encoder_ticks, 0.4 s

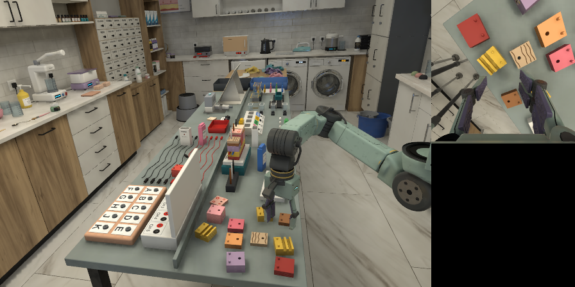R joints 25 103 -73 122 -69 97 10, 521 240 80, 0 0 -100, 100 1 0, 62. Torso joints 618. Base. Camera 171 870 631, 63 -67 -39, -74 -66 -6
2328,3225,1220,3438,1260,3153,2165,62,618,0,0,2048

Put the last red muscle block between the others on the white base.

2155,3219,1186,3415,1234,3133,2049,62,618,0,0,2048
